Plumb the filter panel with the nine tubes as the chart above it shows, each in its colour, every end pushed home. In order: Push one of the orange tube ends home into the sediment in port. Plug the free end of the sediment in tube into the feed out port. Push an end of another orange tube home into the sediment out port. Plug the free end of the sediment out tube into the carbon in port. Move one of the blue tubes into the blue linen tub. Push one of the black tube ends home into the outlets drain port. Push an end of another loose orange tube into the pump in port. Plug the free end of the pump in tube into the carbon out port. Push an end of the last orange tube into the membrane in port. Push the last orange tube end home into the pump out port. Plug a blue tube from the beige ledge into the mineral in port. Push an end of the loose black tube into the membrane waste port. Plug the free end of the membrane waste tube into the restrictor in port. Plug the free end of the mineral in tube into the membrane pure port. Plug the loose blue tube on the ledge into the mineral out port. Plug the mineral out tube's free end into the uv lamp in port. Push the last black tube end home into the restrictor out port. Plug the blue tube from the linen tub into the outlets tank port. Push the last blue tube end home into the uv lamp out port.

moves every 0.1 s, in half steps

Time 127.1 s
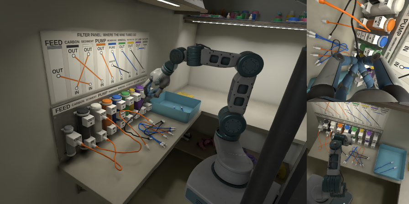C524 R501584475451583528464452580005t500485654i514500655m500509652r493500652e600531434

R510400520499494530500
R514402521504492528500
R518408526512484520500
R520416536527474511500
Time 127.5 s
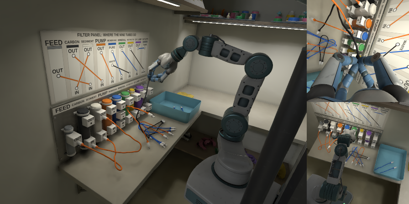C524 R504563480435571527466441573005t500485654i514500655m500509652r493500652e609531431

R526426548546464500500
R532434553560456488500e513498500
R534438557569452480500
R536438558571452477500
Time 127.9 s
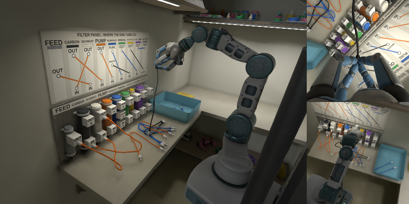C524 R511548492431564535442423527005t500485654i514500655m500509652r493500652e611531430

R531440557571456477500
R529446553567460476500
R525458540550470481500
R516472528533482487500
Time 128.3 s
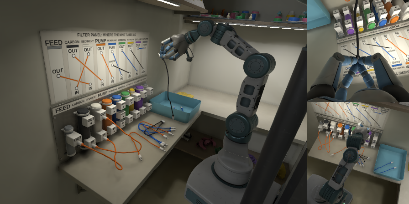C524 R517538502431558543430432479005t500485654i514500655m500509652r493500652e610531431

R507486513516492495500
hold
R500500500500500500500t500528479i459500463m500465467r535500467
Rt500524484i464500471m500470475r530500475
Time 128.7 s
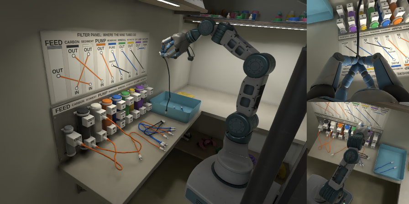C524 R517537503431557544429434474005t500485654i514500655m500509652r493500652e610531431

Rt500521487i468500476m500474480r526500480
hold
Rr526500479
hold
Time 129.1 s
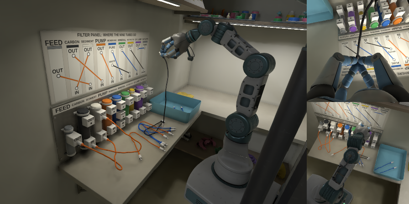C524 R517537503431557544429434474005t500485655i514500655m500509652r492500652e610531432

hold
hold
hold
hold
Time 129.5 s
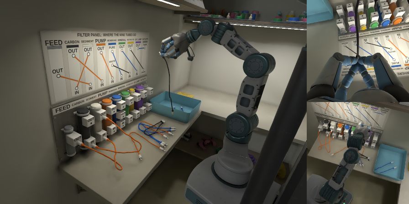C524 R517537503431557544429434474005t500485655i514500655m500509652r492500652e610531432

hold
hold
hold
hold
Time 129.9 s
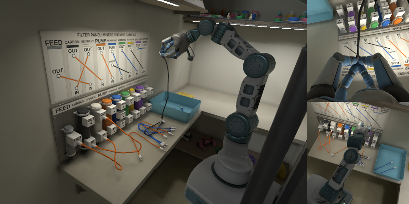C524 R517537503431557544429434474005t500485655i514500655m500509652r492500652e610531432

hold
hold
hold
hold
